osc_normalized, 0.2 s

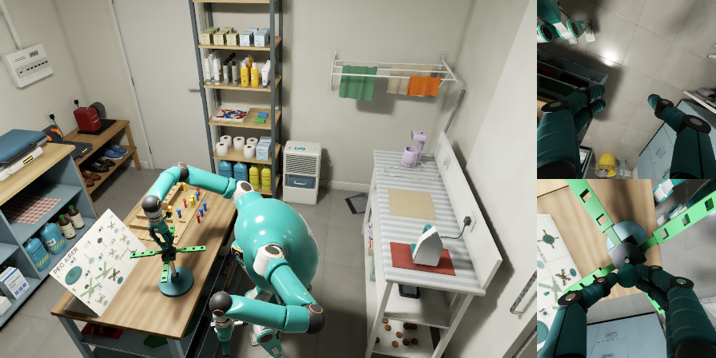R 475 -31 1106, -1 -3 -100, -76 65 -1, 22, tips 0 -20 145, 12 18 146, -12 19 146. L 295 465 1042, 1 1 -100, 16 99 1, 59, tips 0 39 145, 12 -37 146, -12 -37 146. Base. Camera 322 1119 2201, -23 -78 -58, -96 29 -2

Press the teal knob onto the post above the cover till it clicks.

[-0.028, -0.037, 0.001, 0.013, -0.006, 0.000, 0.90, 0.000, 0.000, 0.000, 0.000, 0.000, 0.000, 0.000, 0.000, 0.000, 0.000, 0.000, 0.000, 0.000, 0.000, 0.000, 0.05, 0.000, 0.000, 0.000, 0.000, 0.000, 0.000, 0.000, 0.000, 0.000, 0.000, 0.000, 0.000]
